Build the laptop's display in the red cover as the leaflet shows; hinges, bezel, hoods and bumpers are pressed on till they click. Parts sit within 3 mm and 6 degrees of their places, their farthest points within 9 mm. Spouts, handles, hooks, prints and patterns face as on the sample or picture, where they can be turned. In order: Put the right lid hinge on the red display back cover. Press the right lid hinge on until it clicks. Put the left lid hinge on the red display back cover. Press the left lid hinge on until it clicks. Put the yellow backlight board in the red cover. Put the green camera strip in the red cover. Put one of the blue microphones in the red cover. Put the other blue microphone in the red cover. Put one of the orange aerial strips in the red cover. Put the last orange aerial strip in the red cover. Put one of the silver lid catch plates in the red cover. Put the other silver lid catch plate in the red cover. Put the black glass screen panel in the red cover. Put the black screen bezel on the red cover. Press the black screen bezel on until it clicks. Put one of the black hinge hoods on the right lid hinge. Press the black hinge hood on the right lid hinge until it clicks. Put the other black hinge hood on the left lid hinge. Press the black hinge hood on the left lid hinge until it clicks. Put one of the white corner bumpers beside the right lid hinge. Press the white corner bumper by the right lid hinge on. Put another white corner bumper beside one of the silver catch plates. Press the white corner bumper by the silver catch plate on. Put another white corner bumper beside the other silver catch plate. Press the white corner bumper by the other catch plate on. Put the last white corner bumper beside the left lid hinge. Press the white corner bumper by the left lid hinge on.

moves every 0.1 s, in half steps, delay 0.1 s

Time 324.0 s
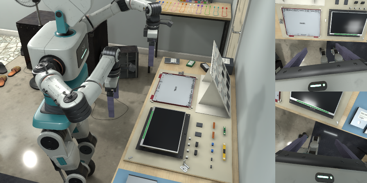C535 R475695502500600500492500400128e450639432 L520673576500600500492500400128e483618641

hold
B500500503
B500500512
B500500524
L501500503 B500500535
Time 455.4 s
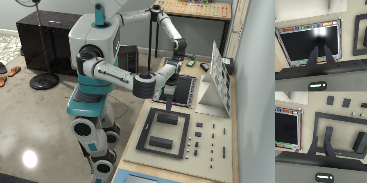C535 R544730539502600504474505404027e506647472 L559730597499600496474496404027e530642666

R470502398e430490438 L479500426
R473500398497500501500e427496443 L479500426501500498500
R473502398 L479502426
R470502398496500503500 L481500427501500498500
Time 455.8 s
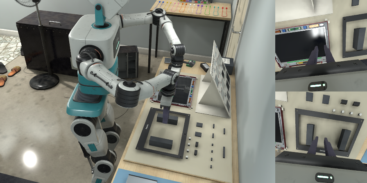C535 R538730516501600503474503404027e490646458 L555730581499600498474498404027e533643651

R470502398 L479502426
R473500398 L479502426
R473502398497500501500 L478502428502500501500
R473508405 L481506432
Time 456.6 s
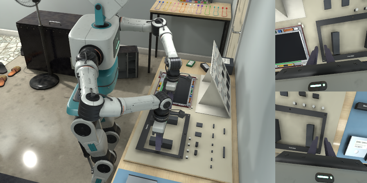C535 R527734476500600501474501403027e460650445 L547734551500600500474500403027e532647623

R500516500 L500516500
R500508500 L500506500
L500504500
hold
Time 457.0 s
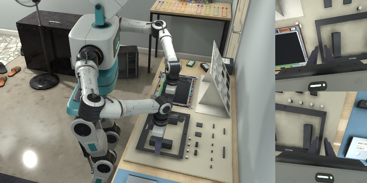C535 R526738475500600500474500403027e460651445 L547738551500600500474500403027e532650622

R499500502
hold
R500500500
R500502500 L502500501
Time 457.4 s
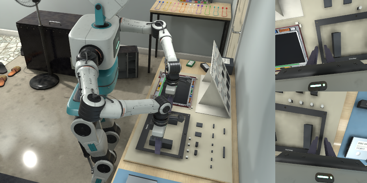C535 R526738476500600500474500403027e460651445 L547738551500600500474500403027e532650622

R501510503 L502508501
R501518503 L501518503
R501518503e509498500 L499520502
R500514500e508498502 L500514500
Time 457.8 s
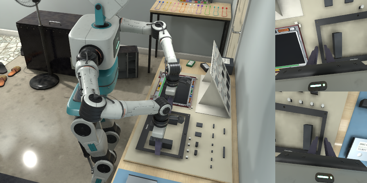C535 R527741476500600500474500403027e461651445 L547741552500600500474500403027e532651622

R500508500e504498500 L500506500
R498504499 L500502500
hold
hold
R500500500500500500486 L500500500500500500486
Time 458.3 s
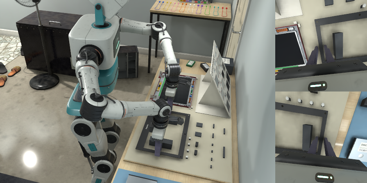C535 R526742476500600500474500403027e462650446 L547742552500600500474500403027e532652622

hold
hold
hold
hold
hold
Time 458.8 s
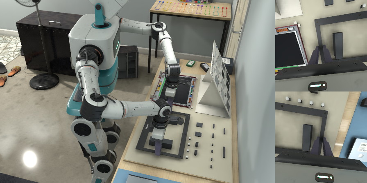C535 R526742476500600500474500403016e462650446 L547742552500600500474500403016e532652622

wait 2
R500484500 L500484500
R501466503 L501466503
R504450514 L504450514
R507446529 L507448529
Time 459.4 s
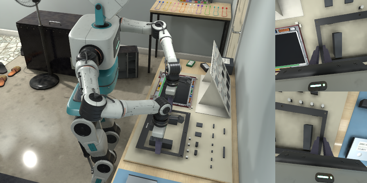C535 R527739476500600500474500403016e461650445 L547738552500600500474500403016e532650623

R514466556 L515466554
R522490579 L522490579e510482572
R525500590 L525500590e507486577
R525500590500500500500 L525500590e503490577
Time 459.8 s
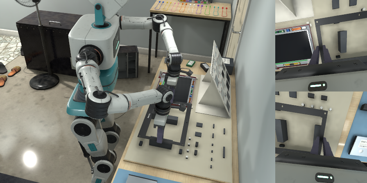C535 R529731488500600500473500404016e468648447 L550731563500600500474500404016e534644634

R524500589 L524500589e497490579
R524500589 L524500589e493494578
R525500590 L524500589e489494572
R525498590 L524500589e487498568
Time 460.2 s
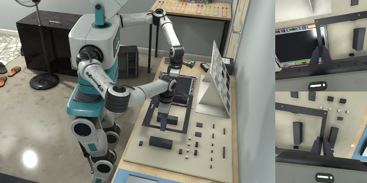C535 R535731508500600499473499404016e485647455 L555731583500600499474499404016e533642653

R524498589 L524500589e483496566
R524500589 L524500589e480496564
R525500590 L524500589e477500561
R525500590e558500565 L524500589
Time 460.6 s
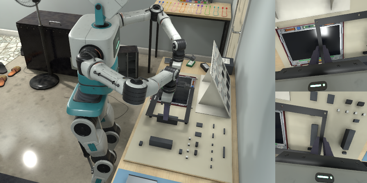C535 R540731528500600499473499404016e500647466 L560731603500600499474499404016e529641668

R524500589e553494569 L524500589
R524498589e548500570 L525500590
R524498589e545508576 L524500589
R526498588e539504577 L525498590
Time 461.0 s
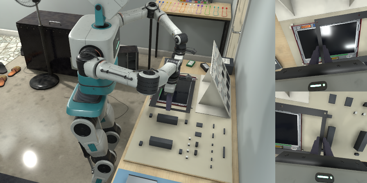C535 R545731548500600499473499404016e513647482 L566731623500600499474499404016e523642682

R525502587 L525502587
R524504584 L523506586
R517518567 L517518567
R510534544 L511536545
